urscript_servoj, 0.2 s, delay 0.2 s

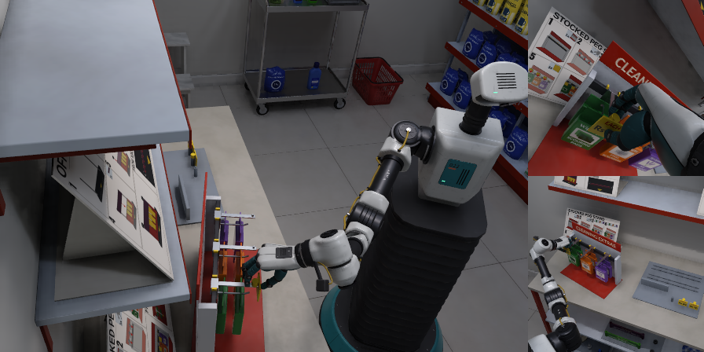R joints 68 14 50 -47 -86 58, 635 -510 243, 7 -37 -93, 18 -91 37, 26, tips 15 24 125, 24 66 126, 7 65 125, -10 43 56, -22 42 51. Torso joints 316. Base. Camera 1381 -404 1226, -75 -12 -65, -24 97 10
servoj([1.1815, 0.2361, 0.8658, -0.8246, -1.5092, 1.0167])
rq_move(186)
set_thumb([0.015, 0.024, 0.125])
set_index([0.024, 0.066, 0.126])
set_middle([0.007, 0.065, 0.125])
set_ring([-0.010, 0.043, 0.056])
set_little([-0.022, 0.042, 0.051])
set_torso([0.316])
set_base([0.000, 0.000, 0.0000])

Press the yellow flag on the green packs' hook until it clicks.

servoj([1.2093, 0.2304, 0.8939, -0.8079, -1.5595, 0.9780])
rq_move(155)
set_thumb([0.015, 0.020, 0.125])
set_index([0.024, 0.074, 0.126])
set_middle([0.007, 0.073, 0.125])
set_ring([-0.010, 0.040, 0.064])
set_little([-0.021, 0.039, 0.059])
set_base([0.000, 0.000, 0.0004])
